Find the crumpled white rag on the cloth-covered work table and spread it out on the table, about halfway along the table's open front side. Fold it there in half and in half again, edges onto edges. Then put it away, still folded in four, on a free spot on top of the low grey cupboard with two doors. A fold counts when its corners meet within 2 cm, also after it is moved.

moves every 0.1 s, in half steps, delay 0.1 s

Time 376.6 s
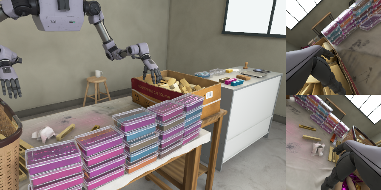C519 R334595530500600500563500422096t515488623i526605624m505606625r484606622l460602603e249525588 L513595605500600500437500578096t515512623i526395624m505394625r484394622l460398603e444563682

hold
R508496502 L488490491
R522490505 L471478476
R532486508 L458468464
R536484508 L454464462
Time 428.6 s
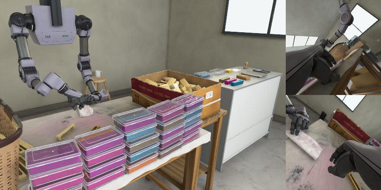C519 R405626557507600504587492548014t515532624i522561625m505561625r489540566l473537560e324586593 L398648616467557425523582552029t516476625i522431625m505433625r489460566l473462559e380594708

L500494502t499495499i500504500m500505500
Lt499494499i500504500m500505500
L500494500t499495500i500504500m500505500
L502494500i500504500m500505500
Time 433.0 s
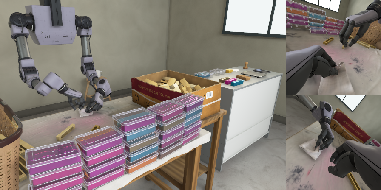C519 R405626557507600504587492548014t515532624i522561625m505561625r489540566l473537560e324586593 L413640582436568464452500587000t515462626i521449626m505452627r488457556l472460551e392595688

Lt501482493i499508497m500507495r500500501l500500501
Lt501493496i500497500m500497497r500502504l500501504
Lt500505498i501489500m500487499r500500506l501502506
Lt500510499i501490499m500483500r500502508l500501506
Lt500513500i501485499m500485501r500502507l500501505
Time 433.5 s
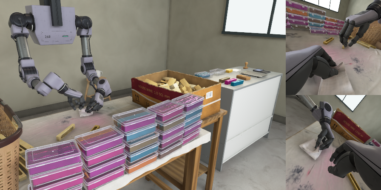C519 R405626557507600504587492548014t515532624i522561625m505561625r489540566l473537560e324586593 L413640582436568465452500588002t515462624i521445627m505445625r488458560l473461555e392595688

Lt500508500i501491499m500493500r500502504l500501503
Lr500501502
hold
Lt500499500i500501500
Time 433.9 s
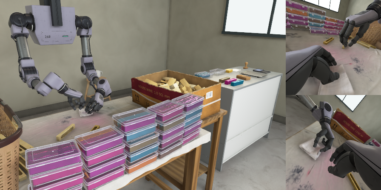C519 R405626557507600504587492548014t515532624i522561625m505561625r489540566l473537560e324586593 L413640582436568465452500588022t515472624i522435625m505434625r489460566l473462559e392595688

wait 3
L508492504
L521478511500502498500
L531470516498508492500
L535472516497518486500
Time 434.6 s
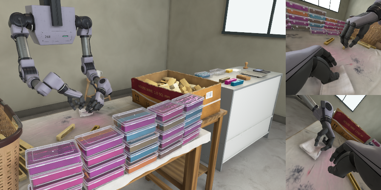C519 R405626557507600504587492548014t515532624i522561625m505561625r489540566l473537560e324586593 L416637584437569465453501588022t515471624i522435625m505434625r489460566l473462559e396595690

L531478514497528480500
L529482512495536474500
L528486509494540470500
L526490509494542468500
